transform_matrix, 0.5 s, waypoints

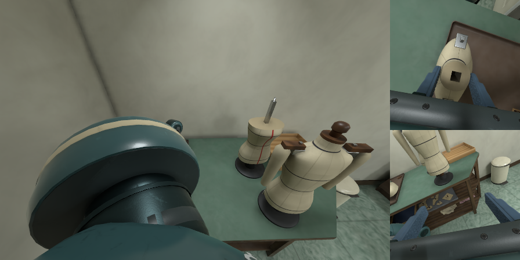R 319 -315 975, 57 71 -42, 75 -66 -9, 110. L 190 459 850, -15 -34 -93, -92 40 0, 54. Base. Head 61 37. Camera 71 76 1374, 39 70 -60, 87 -49 0
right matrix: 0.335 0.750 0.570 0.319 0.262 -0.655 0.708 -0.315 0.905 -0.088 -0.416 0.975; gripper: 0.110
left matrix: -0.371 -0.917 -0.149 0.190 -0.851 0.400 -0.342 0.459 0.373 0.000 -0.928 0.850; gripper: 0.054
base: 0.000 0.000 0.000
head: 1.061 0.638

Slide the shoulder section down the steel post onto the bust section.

right matrix: 0.336 0.750 0.570 0.320 0.263 -0.655 0.708 -0.315 0.905 -0.088 -0.417 0.975
left matrix: 0.106 -0.991 0.077 0.353 -0.911 -0.128 -0.392 0.492 0.399 -0.029 -0.917 0.930; gripper: 0.044
